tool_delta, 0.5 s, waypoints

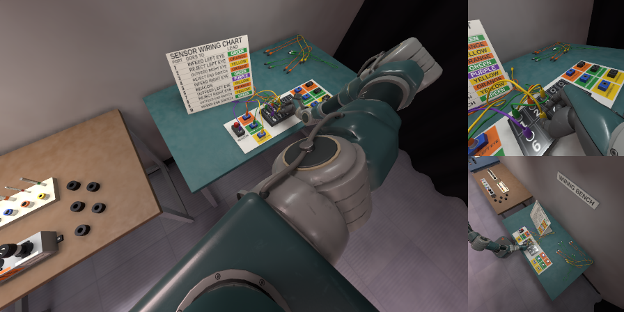R 245 652 592, -62 73 30, 45 2 89, 0, tips 12 37 123, 16 59 125, 7 45 63, -10 43 56, -22 42 51. Base. Head -44 64. Camera 719, 0 90 44, 100 0 0

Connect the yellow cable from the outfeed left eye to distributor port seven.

R499500500500500500505t500496501i500504501m500500500r500499499l500500500 B500500500 E500500
